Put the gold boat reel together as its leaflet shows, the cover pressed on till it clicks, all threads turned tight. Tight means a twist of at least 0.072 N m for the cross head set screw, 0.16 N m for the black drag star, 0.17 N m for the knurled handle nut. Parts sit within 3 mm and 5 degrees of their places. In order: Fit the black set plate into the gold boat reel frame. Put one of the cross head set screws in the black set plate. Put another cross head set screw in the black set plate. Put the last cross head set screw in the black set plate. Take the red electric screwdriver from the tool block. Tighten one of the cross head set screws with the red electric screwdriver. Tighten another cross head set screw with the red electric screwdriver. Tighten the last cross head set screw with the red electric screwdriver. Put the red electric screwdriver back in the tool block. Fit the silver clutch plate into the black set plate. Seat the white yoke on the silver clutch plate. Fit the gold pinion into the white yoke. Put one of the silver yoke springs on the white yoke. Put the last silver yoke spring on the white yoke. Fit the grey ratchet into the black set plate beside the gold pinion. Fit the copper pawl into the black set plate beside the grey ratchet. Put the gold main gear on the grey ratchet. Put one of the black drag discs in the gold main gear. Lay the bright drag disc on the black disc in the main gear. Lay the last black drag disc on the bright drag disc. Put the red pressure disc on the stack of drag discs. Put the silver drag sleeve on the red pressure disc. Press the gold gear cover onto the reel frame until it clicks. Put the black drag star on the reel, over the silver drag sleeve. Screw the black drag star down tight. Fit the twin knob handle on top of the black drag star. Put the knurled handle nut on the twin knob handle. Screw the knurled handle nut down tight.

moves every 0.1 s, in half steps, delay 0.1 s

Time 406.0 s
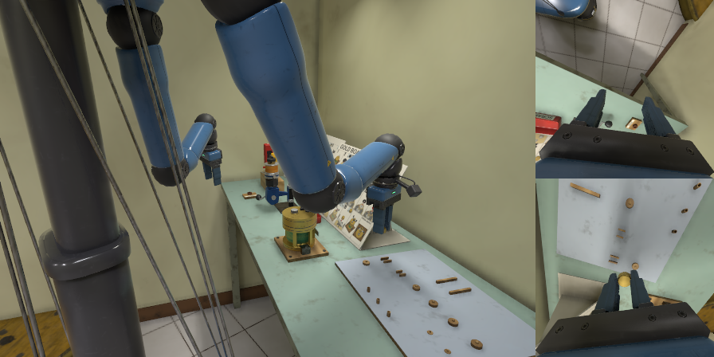C517 R573600455500600500434500425023e521548394 L441593550502599514440490579064e429557465

R446466545500436500500
R445466542499436502500
R443466541499436502500
R443466541500436500500
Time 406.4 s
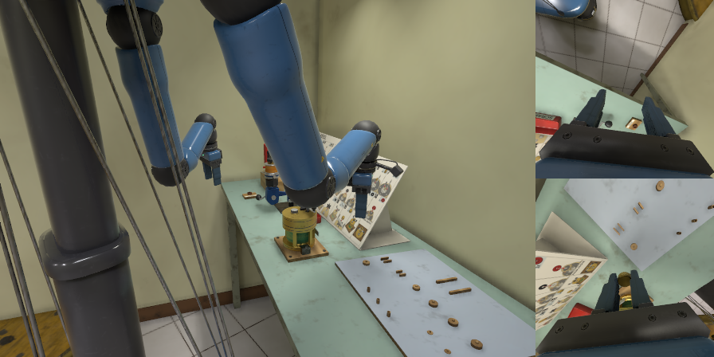C517 R562593464500600500473500404023e519547398 L441593550502599514440490579064e429557465

R443466538500436500500
R441468537500436500500
R441472537502436501500
R439480536499436502500
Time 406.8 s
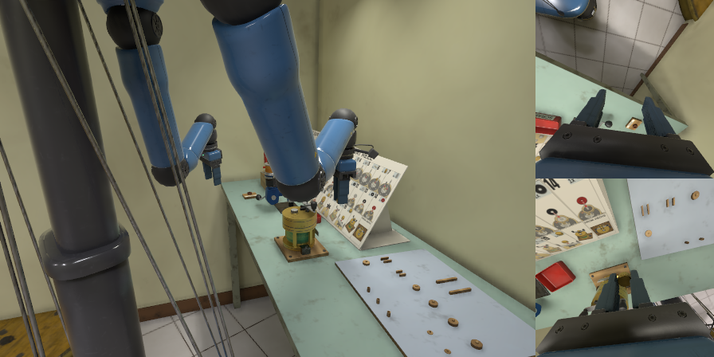C517 R547585474501600500529500404023e514546403 L441593550502599514440490579064e429557465

R440486535499436502500
R444492532500440500500
R449494528502446501500
R456496523502456501500
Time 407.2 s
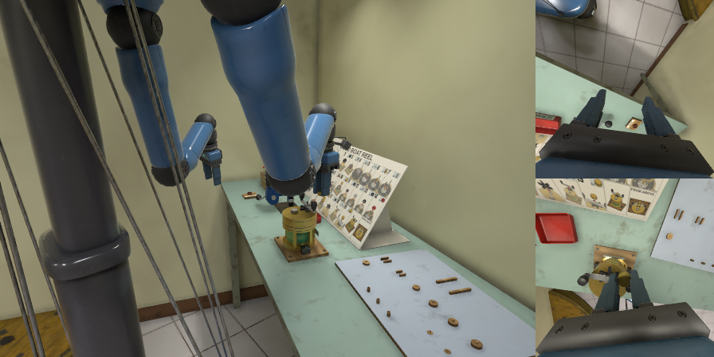C517 R536583480500600500565499424023e510544407 L441593550502599514440490579064e429557465

R464500518500464500500
R471512513500470500500
R480524511500478500500
R490528506500490500500
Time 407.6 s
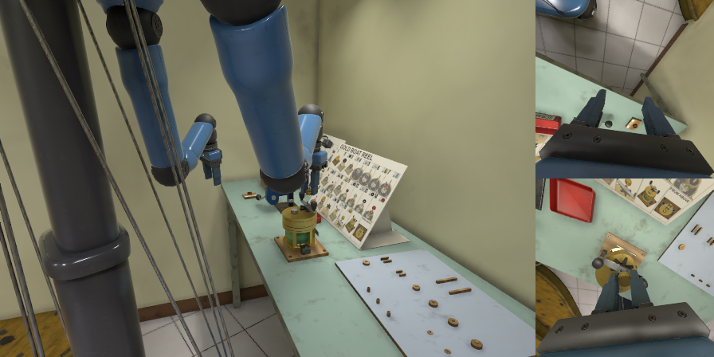C517 R528586484500600500584500445023e507544409 L441593550502599514440490579064e429557465

R496522502
R500514500
hold
hold
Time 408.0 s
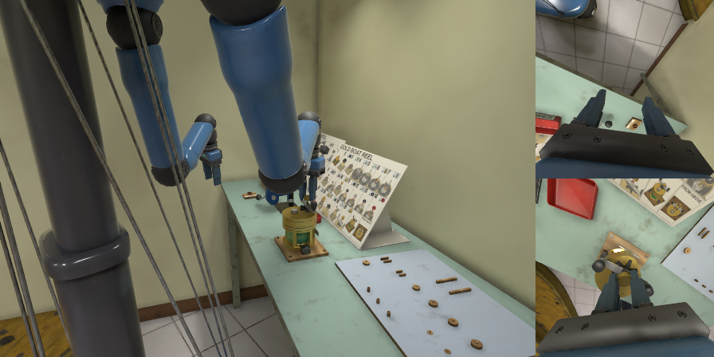C517 R528589485500600500584500446023e506544409 L441593550502599514440490579064e429557465

hold
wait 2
R498502499
R498504499
R498506499
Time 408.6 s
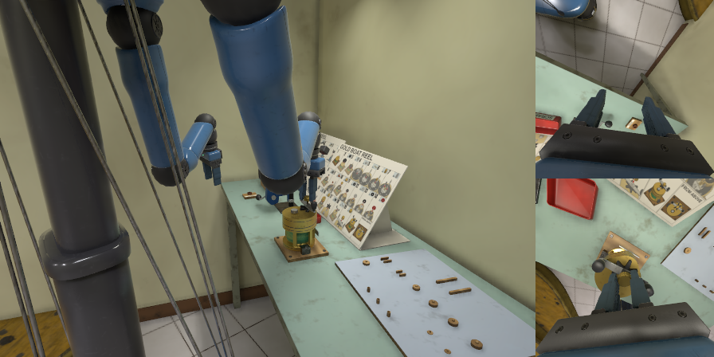C517 R528589485500600500584500446023e506544409 L441593550502599514440490579064e429557465

R501508498
R501508498
R500506500
R500506500
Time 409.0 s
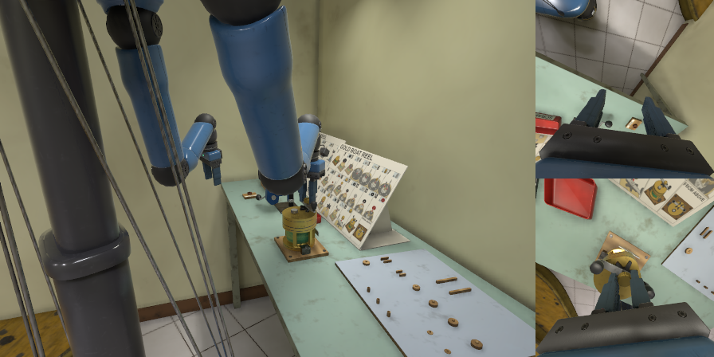C517 R528591484500600500584500446023e506544408 L441593550502599514440490579064e429557465

R500506500
hold
R500502500500498500500
hold
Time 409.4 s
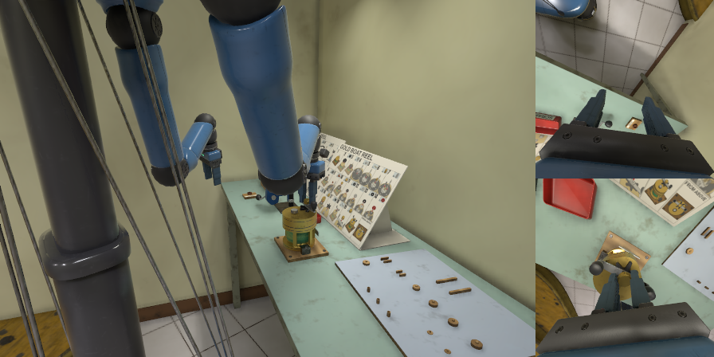C517 R528592484500600500584500446023e506544408 L441593550502599514440490579064e429557465

hold
R500502500500546500500
R500502500500592500500
R500502500500604500500
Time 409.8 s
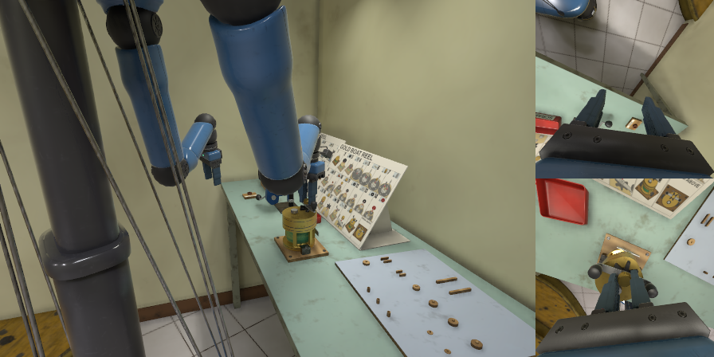C517 R528592484500600500569500428023e506544408 L441593550502599514440490579064e429557465

R500502500500606500500
R500502500500608500500
R500502500500606500500
R500502500500606500500
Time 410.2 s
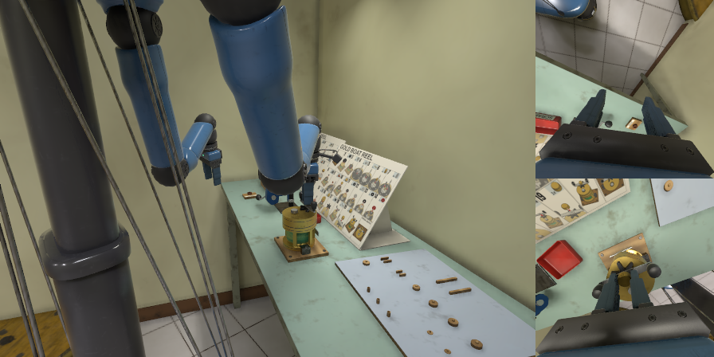C517 R528592484500600500495500400023e506544408 L441593550502599514440490579064e429557465

R500502500500606500500
R500502500500608500500
R500502500500608500500
R500502500500606500500
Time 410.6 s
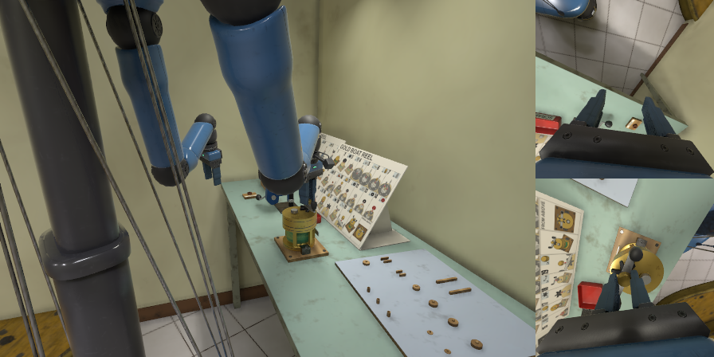C517 R528592485500600500424500435023e506544409 L441593550502599514440490579064e429557465

R500502500500606500500
R500502500500608500500
R500502500500608500500
R500502500500606500500
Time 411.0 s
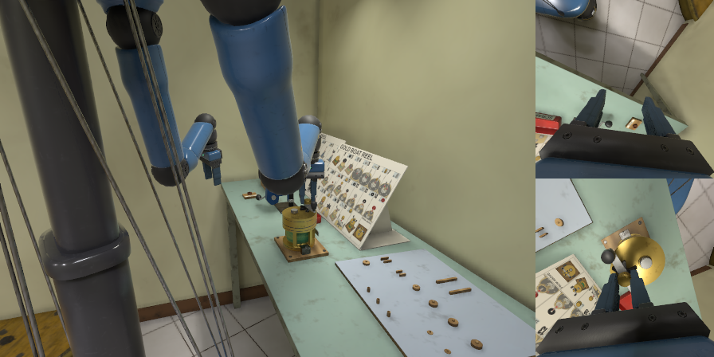C517 R528592485500600500401500511023e506544409 L441593550502599514440490579064e429557465

R500502500500606500500
R500502500500608500500
R500502500500608500500
R500502500500606500500
